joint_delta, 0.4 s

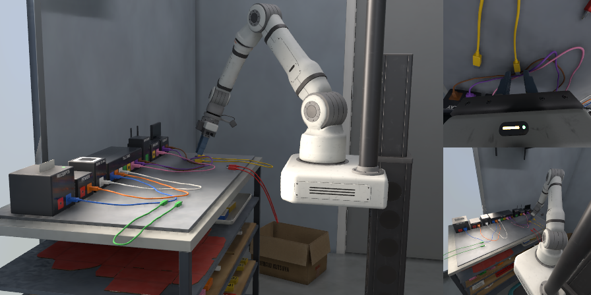R joints 37 38 108 38 30 -95, 541 -278 56, 32 14 -94, -43 90 -1, 27. Torso joints 546. Base. Camera -19 1758 434, 22 -96 -17, -97 -23 0

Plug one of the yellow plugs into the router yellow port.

R501536500544473444500 B500500500
